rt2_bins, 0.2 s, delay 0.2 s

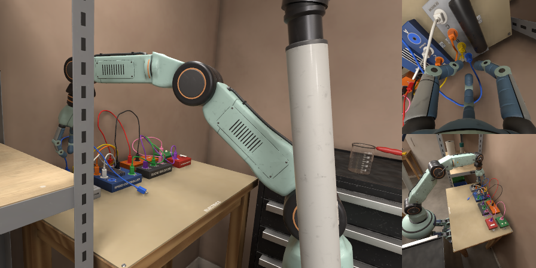R 639 141 118, 21 3 -98, 85 50 20, 23, tips 0 -21 147, 16 10 147, -17 9 146. Base. Camera -112 595 356, 53 -83 -19, -83 -55 8

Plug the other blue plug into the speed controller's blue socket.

0 92 128 145 119 151 115 215 128 128 128 128 128 128 128 128 128 128 128 128
